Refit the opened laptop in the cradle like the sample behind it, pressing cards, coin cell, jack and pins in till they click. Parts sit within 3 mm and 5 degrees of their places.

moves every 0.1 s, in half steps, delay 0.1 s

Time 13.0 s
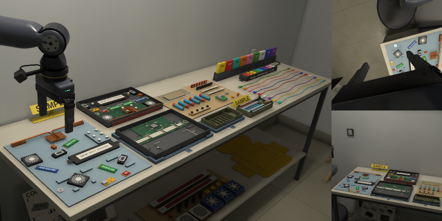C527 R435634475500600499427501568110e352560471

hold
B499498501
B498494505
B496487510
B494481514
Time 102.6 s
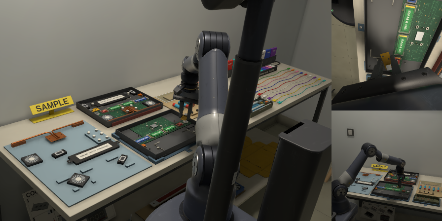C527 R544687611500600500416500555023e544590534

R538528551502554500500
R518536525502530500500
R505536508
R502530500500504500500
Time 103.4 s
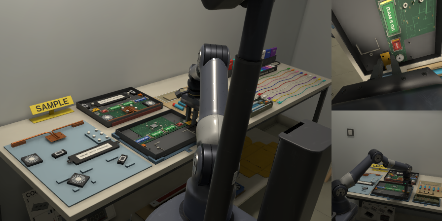C527 R548698616500600500430500571023e547600541

hold
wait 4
R500498496
hold
hold
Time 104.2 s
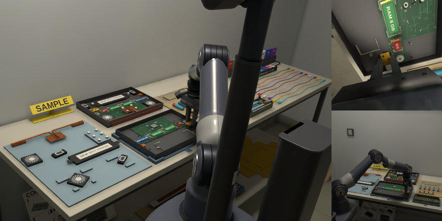C527 R548698616500600500429500571023e547600541

hold
R500500498
R498504498
R498506498
R500506498
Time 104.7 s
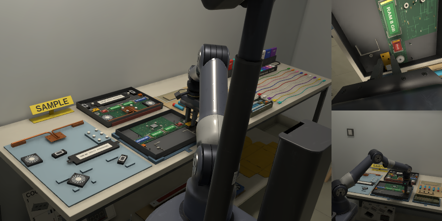C527 R548699616500600500429500571023e547600542

R500506498
R500508498
R500508500
R500506500
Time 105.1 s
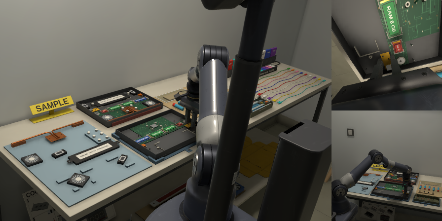C527 R548701616500600500429500571023e547601542

R500504498
hold
R502500498
hold
hold
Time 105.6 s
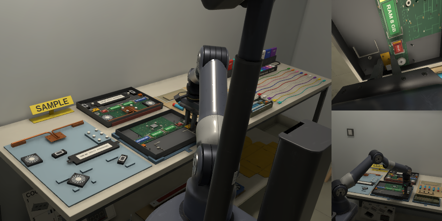C527 R548702616500600500429500571023e547601543

R500498498500500500510
R500498498500500500505
hold
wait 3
R500488498
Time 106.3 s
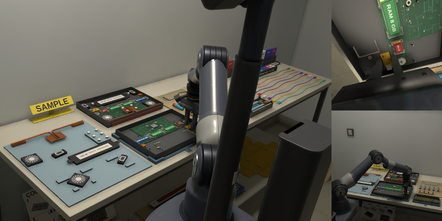C527 R548702616500600500429500571028e547601543

R500474498
R498454498
R492440495500498500500
R468440480500496500500
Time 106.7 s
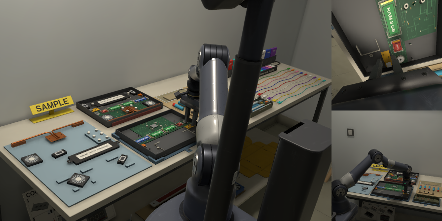C527 R547695616500600500429500571028e546597540

R443450464500492500508
R416468450500486500500
R395486438500480500518
R385498433500472500500
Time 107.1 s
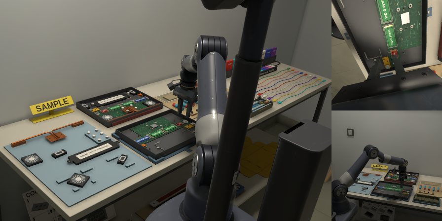C527 R529686606500600501422500563045e538588532

R385498433500466500514
R385498433500462500500
R384498431500460500511
R384500431500460500500
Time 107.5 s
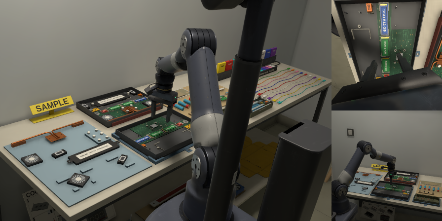C527 R507686593501600501409500542063e526583523

R387500432498460502500
R385500433498460502500
R387498432500460500500
R385498433500458500500
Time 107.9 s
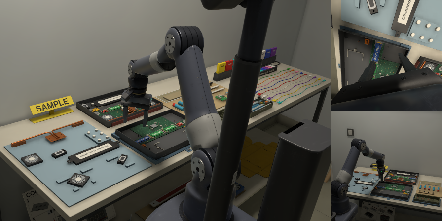C527 R478686577501600501400501509068e515582516

R387498434500458502500
R385500433498460502500
R385498433498460500500
R385500433500460500500
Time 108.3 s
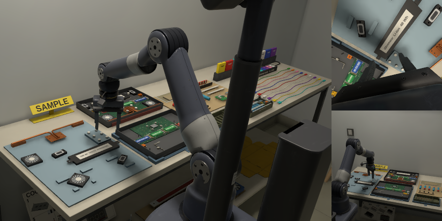C527 R455686564500600501402501481068e502585510

R385500433500460502500
R385498433500460502500
R387498432500460502500
R387500432500466502500
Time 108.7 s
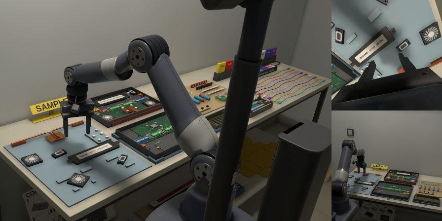C527 R429686550500600501412501453068e489592504

R389500434498472500500
R399506441498478500500
R414514450500486502500
R445526468500492502500
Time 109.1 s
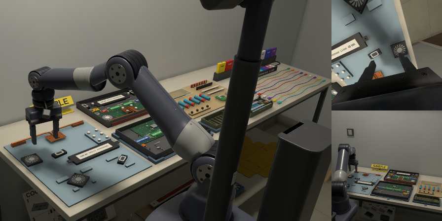C527 R405688537501600501423501436068e476604499

R473536482
R492536495
R498530498500500502500
R502522500
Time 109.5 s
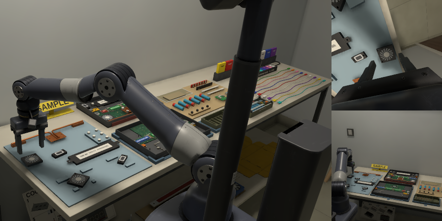C527 R399695533500600501425501434068e472611499

R504514500
R504508502
hold
R502500500
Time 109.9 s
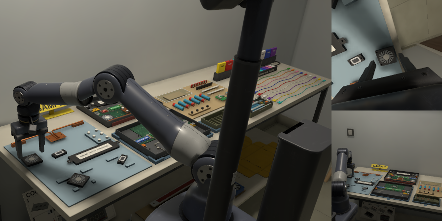C527 R399698533500600501425500434068e472611499

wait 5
R504498502
hold
R504496502
hold
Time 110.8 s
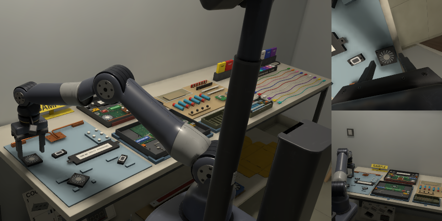C527 R399699533500600501425500434068e472611499

hold
R504508500
R504516500
R502522500
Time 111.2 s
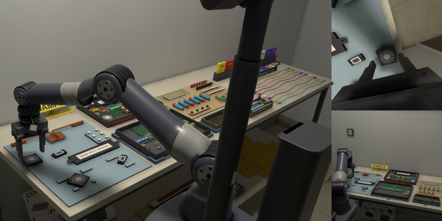C527 R400700533500600501425500434068e472612500

R502524500
R502518500
R502508500
hold
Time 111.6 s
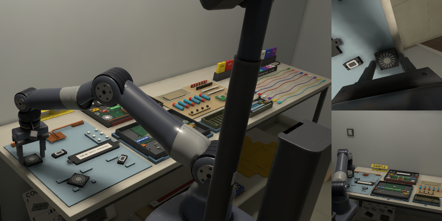C527 R400704533500600501425500434068e471614500

hold
R504498500500500500479
hold
hold
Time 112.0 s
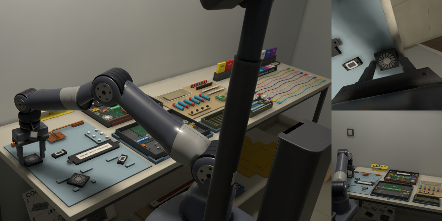C527 R400705533500600501425500434055e471614500

hold
hold
hold
R502488500500500500490
R502474500
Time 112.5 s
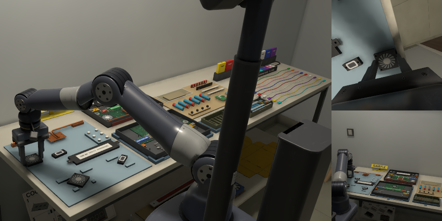C527 R400704533500600501425500434054e471613500

R502456500
R504442502
R517436511500506500500
R534438522500512500500
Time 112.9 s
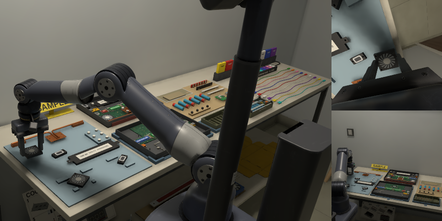C527 R402691535500600501423501436054e474608499

R563454539500526500500
R588474555500540500500
R603488566500550500500
R607496568500556500500
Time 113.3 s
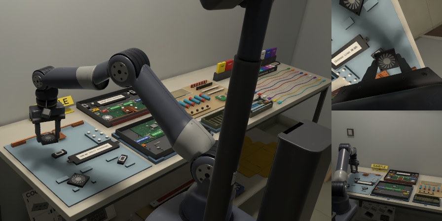C527 R418686545500600501409500458054e485596503

R612498570500560500500
R612498570500560500500
R612498570500560498500
R612498570500560498500
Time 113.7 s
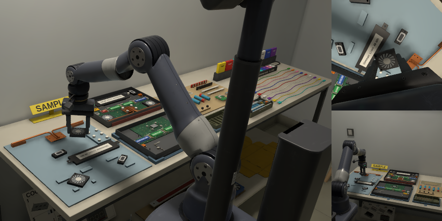C527 R442686560500600500400500503054e497588510

R610498570500560500500
R609498568500560500500
R612498570502560500500
R607498568502556498500
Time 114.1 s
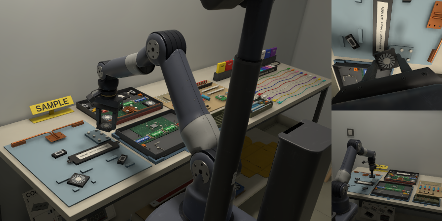C527 R469686577500600501415500552054e509585517

R593504557500544498500
R576512546500534500500
R548524530502522500500
R525532514502510500500
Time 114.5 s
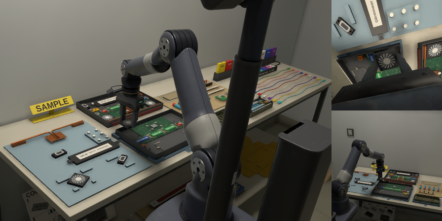C527 R483689586500600500428500570054e516586522

R510534503
R502528500500500500500
R500522498
R500514500
